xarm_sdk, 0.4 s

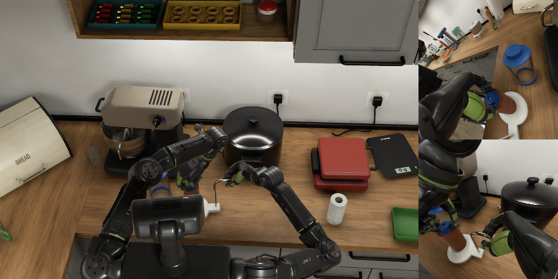R 520 -111 173, -8 64 -76, 99 13 0, 10, tips 15 34 124, 23 60 126, 6 59 125, -10 40 66, -21 39 60. L 504 25 180, 0 0 -100, 55 -83 0, 38, tips 15 -20 124, 24 -73 125, 7 -74 126, -10 -40 60, -21 -39 54. Camera -603 -194 1637, 67 9 -74, 8 -100 -4
right.set_servo_cartesian([519.8, -111.4, 173.2, 179.8, -40.2, 97.8])
right.set_gripper_position(91)
right.move_thumb(15.3, 34.2, 124.4)
right.move_index(23.3, 59.9, 125.5)
right.move_middle(6.3, 59.1, 125.1)
right.move_ring(-9.7, 40.0, 66.1)
right.move_little(-21.2, 39.1, 59.6)
left.set_servo_cartesian([504.1, 24.7, 179.9, -179.8, -0.2, 33.7])
left.set_gripper_position(338)
left.move_thumb(14.9, -20.4, 124.1)
left.move_index(24.4, -73.4, 125.3)
left.move_middle(6.6, -73.6, 125.6)
left.move_ring(-9.6, -40.4, 60.4)
left.move_little(-21.4, -39.0, 54.4)

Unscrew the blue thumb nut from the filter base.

right.set_servo_cartesian([519.8, -111.4, 173.2, 179.9, -40.2, 97.8])
right.set_gripper_position(88)
right.move_thumb(15.4, 34.0, 124.5)
right.move_index(23.3, 59.7, 125.5)
right.move_middle(6.3, 58.3, 125.1)
right.move_ring(-9.8, 39.9, 66.0)
right.move_little(-21.0, 39.0, 59.6)
left.set_servo_cartesian([503.7, 26.1, 178.5, -179.6, 0.0, 1.3])
left.set_gripper_position(339)
left.move_thumb(14.6, -20.0, 124.1)
left.move_index(23.3, -72.9, 125.3)
left.move_middle(6.6, -73.3, 125.6)
left.move_ring(-9.6, -40.4, 64.6)
left.move_little(-21.4, -39.4, 58.0)
